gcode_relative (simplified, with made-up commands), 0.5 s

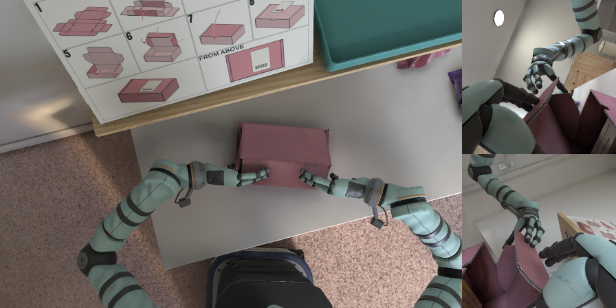R 490 -83 156, 41 55 -73, -5 81 58, 81, tips 13 -11 103, 18 89 104, 3 89 105. L 500 82 142, 35 -64 -68, 20 76 -61, 81, tips 13 11 103, 18 -89 104, 4 -91 105. Base. Camera 438 121 1184, 9 0 -100, 3 -100 0

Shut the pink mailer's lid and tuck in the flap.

T1 G91 G1 X-3.4 Y7.3 Z21.9 A-10.7 B9.6 C-15.8 S80.6
T2 M100 (middle) -0.2 1.3 -0.4
